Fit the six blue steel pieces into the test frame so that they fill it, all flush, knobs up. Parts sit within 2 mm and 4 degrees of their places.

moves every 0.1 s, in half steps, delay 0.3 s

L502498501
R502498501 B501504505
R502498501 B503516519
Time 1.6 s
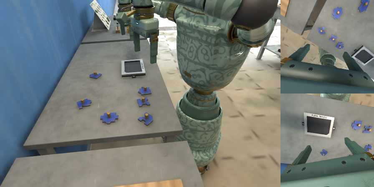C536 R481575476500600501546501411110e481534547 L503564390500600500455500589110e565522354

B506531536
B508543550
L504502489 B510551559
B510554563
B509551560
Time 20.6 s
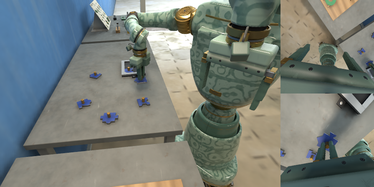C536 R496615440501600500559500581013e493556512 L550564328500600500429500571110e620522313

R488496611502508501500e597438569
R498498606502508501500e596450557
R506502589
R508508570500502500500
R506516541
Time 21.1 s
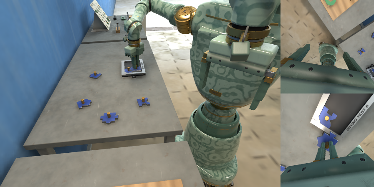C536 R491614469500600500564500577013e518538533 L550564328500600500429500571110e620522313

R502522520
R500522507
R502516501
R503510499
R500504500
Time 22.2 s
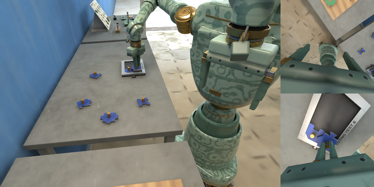C536 R492621480500600500565500576013e526535536 L550564328500600500429500571110e620522313

R502504501
R500504500
R500504500
R502504501
R502506501
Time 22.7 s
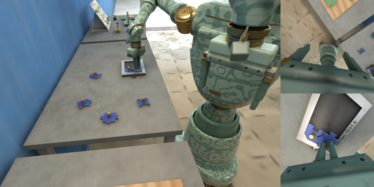C536 R492623480500600500565500576013e525535536 L550564328500600500429500571110e620522313

R500506500
R500504500
R500502500
hold
R502500501
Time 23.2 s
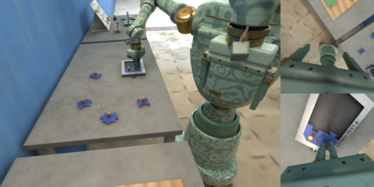C536 R492625480500600500565500576013e524536536 L550564328500600500429500571110e620522313

hold
hold
R500502500500500500511
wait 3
R502494501500500500514
R502486501
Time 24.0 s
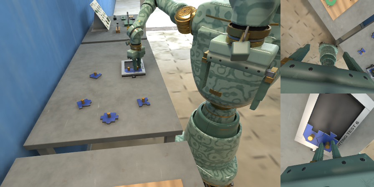C536 R492626480501600500565500576024e524536535 L550564328500600500429500571110e620522313

R500476500
R501466498
R498464487500502500500
R493470468500506500500
R483482441500512500500e447532480
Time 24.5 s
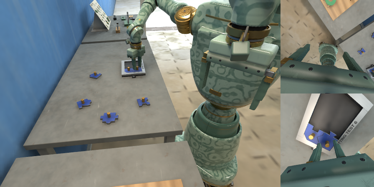C536 R492622480501600500565500576038e526535536 L550564328500600500429500571110e620522313

R475494416500518500500e417550463
R469498396500520500500e400560446
R469500387500522500500
R469500387499524502500
R469500387499522502500
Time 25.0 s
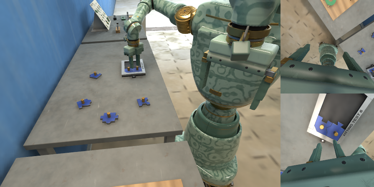C536 R487617465500600500573499569038e509544528 L550564328500600500429500571110e620522313

R469498387500522500500
R469498384498522499500
R470500385497522501500e451538390
R469500387499522502500
R469498387499522502500
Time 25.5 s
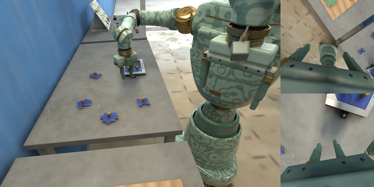C536 R478617433501600501586499551038e487562502 L550564328500600500429500571110e620521313

R469498387499522502500
R468500388499522502500
R467500390499522502500
R472502402499518502500
R477504421499516502500
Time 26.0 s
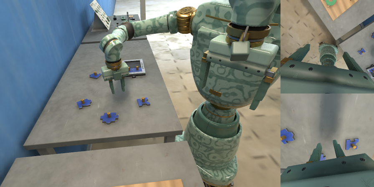C536 R469617401501600501595499531038e479567469 L550564328500600500429500571110e620522313

R483506446499512502500
R490506473
R494504490
R497502498
hold
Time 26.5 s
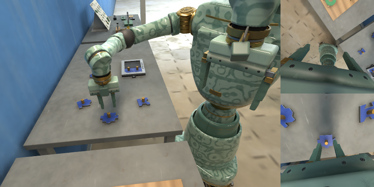C536 R463618380501600501599499516038e481568449 L550564328500600500429500571110e620522313

R501500503
hold
hold
hold
R500504500
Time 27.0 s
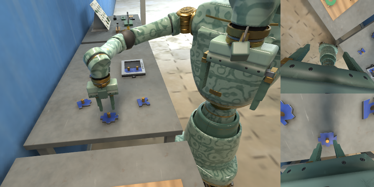C536 R463618379500600501599500517038e481568449 L550564328500600500429500571110e620522313

R502512501
R502524501
R501532503
R501532503
R502526501497500501486
R502516501
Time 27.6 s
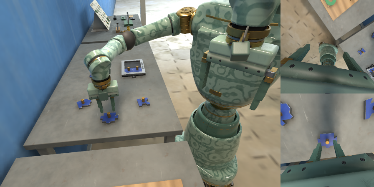C536 R463622379500600501599500517038e482571449 L550564328500600500429500571110e620522313

R500506500500500500500
R500500500
hold
R502498501500500500476
hold
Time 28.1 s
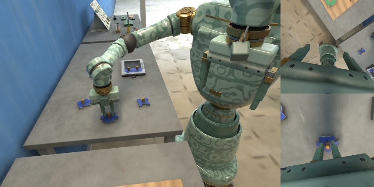C536 R463628379500600500599500517024e482573449 L550564328500600500429500571110e620522313

hold
R502500501
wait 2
R502492501
R501482503
R500462507500496500500
R504448521500492500500
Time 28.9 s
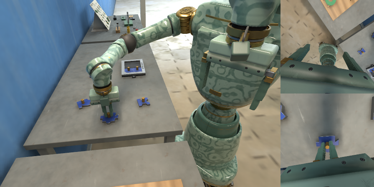C536 R463627379500600500599500517013e482573449 L550564328500600500429500571110e620522313

R507446551500480500500
R510454578500468500500
R512470602500458500500
R513484617500452500500
R517494621500450500500
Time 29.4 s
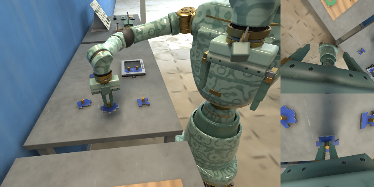C536 R464616390500600500595500531013e479567460 L550564328500600500429500571110e620522313

R517496621500450500500
R516498623500448500500
R516498623502448501500
R516498623503450499500
R515496620501450498500
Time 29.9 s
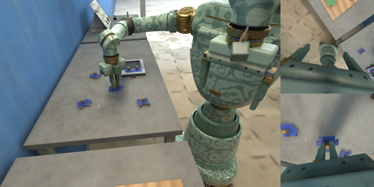C536 R468614422500600499570501571013e483561494 L550564328500600500429500571110e620522313

R515498620500450500500
R514498622502450501500
R515496620502450501500
R516498619500450500500
R514498618500450500500e592460561
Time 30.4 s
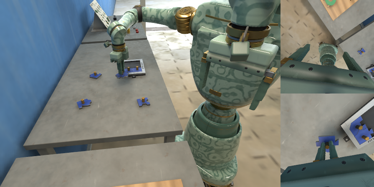C536 R472614455500600500529500596013e501550522 L550564328500600500429500571110e620522313

R515498613502452501500e586464546
R511502595502458501500
R508508572502466501500
R504514544500480500500
R504522521
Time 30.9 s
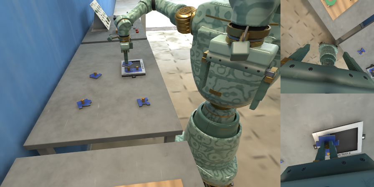C536 R476615486500600500484500599013e525539536 L550564328500600500429500571110e620522313

R500522507
R500518500
R503510499
R502502501
hold
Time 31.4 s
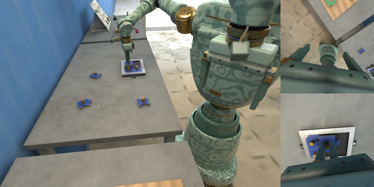C536 R477621492500600500476500597013e527538537 L550564328500600500429500571110e620522313

R500498500
hold
hold
R501498498
R499500497
R498502499
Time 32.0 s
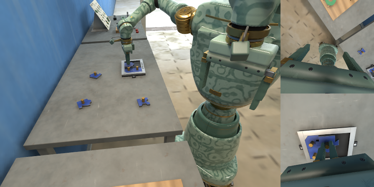C536 R477621492500600500476500597013e527538537 L550564328500600500429500571110e620522313

R500504500
R502504501
R502504501
R500504500
R500504500
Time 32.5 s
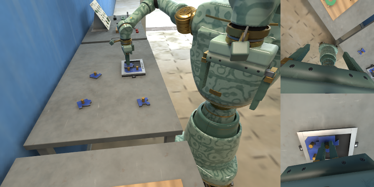C536 R477623492500600500476500597013e526539537 L550564328500600500429500571110e620522313

R500506500
R500506500
hold
R500500500
hold
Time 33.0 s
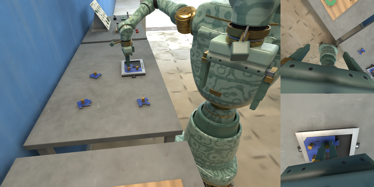C536 R477625492500600500475500597013e525539537 L550564328500600500429500571110e620522313

hold
R500500500500500500511
hold
hold
hold
R502498501500500500514
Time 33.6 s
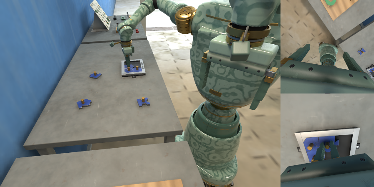C536 R477625492500600500475500597024e525539537 L550564328500600500429500571110e620522313

R502492501
R502484501
R503472499e511498504
R503462495500502500500e511498504
R506466478500508500500
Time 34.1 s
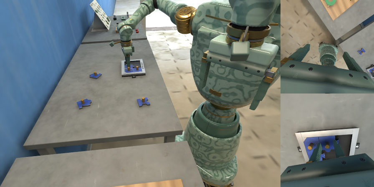C536 R477624492500600500475500597038e526539537 L550564328500600500429500571110e620522313

R508476456500512500500
R514488425500520500500
R520496403500528500500
R525500391500530500500
R527500388500532500500
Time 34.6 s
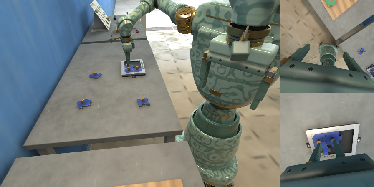C536 R479616482500600500485500599038e522540536 L550564328500600500429500571110e620522313

R528500386498534499500
R530500386498532499500
R532500387500532500500
R531500388500532500500
R534498388498532499500e434542396
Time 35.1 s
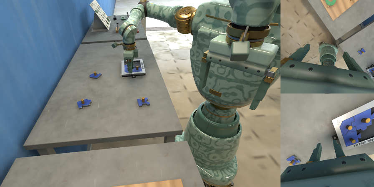C536 R486616451500600500515500599038e500551521 L550564328500600500429500571110e620522313

R535498389498532499500
R534498390500532500500
R536502396500530500500
R532502414498526499500
R524504435498522499500
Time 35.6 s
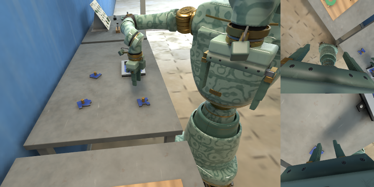C536 R495616419500600501545499589038e483563491 L550564328500600500429500571110e620521313

R516506461
R508506482497504501500
R503504495
hold
hold
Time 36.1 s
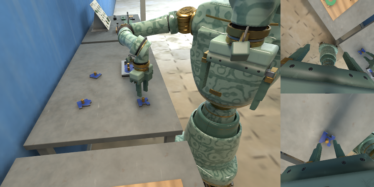C536 R500618404500600500559500581038e480568473 L550564328500600500429500571110e620521313

hold
R500504500
R500512500
R502524501
R502534501
R500532500
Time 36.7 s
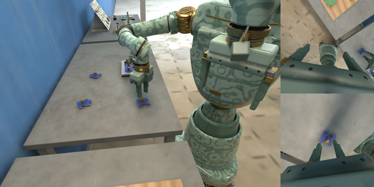C536 R500620403500600500559500581038e480569473 L550564328500600500429500571110e620522313

R500526500500500500486
R500516500
R502508501
hold
hold
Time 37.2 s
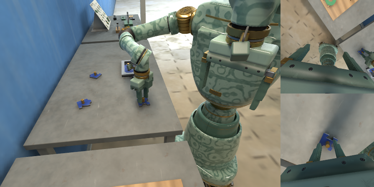C536 R500627403500600500559500581038e481573474 L550564328500600500429500571110e620522313

hold
R500500500500500500476
hold
hold
hold
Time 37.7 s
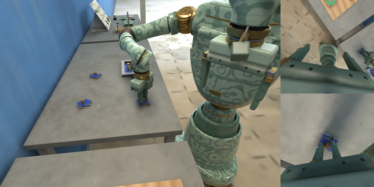C536 R500628403500600500559500581013e481573474 L550564328500600500429500571110e620522313

hold
R500492500
R499482502500498500500
R499464506500494500500
R495450513500488500500
R484446528500470500500
R474454545500452500500
R467472560500440500500
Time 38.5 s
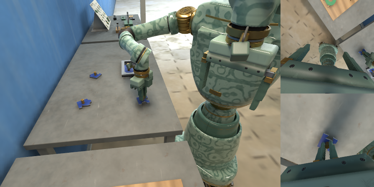C536 R500622404500600500556500583013e480569475 L550564328500600500429500571110e620522313

R464486569502430501500
R464494574501426503500
R468496574499426502500
R473498577500426500500
R476498576502426501500
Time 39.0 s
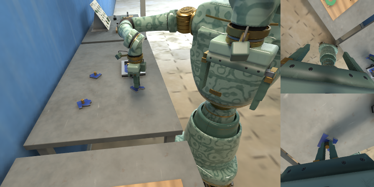C536 R491614419500600500506500600013e483560493 L550564328500600500429500571110e620522313

R479498578502426501500
R484498579500426500500
R488498579500426500500
R492498581500426500500
R496498581502424501500
